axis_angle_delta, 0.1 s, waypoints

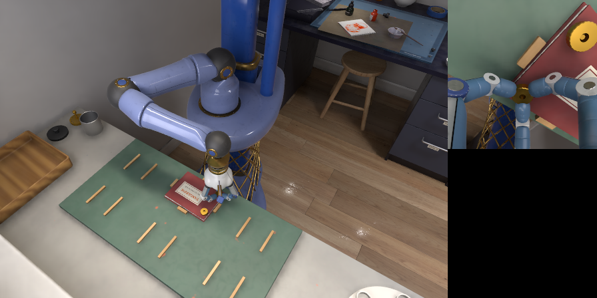R 391 114 30, -1 1 -100, -12 -99 -1, 17, tips 0 -16 131, 15 8 130, -14 8 131. Base. Camera 965 325 949, -63 -21 -75, -33 95 0

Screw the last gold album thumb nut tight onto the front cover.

position: 0.0 0.0 0.0; rotation: 0.00 0.00 -1.00 30.5; gripper: 0.3; thumb: 0.0 1.1 -0.7; index: -1.6 -0.8 -1.2; middle: 1.5 -0.9 -1.2
base: 0.0 0.0 0.0
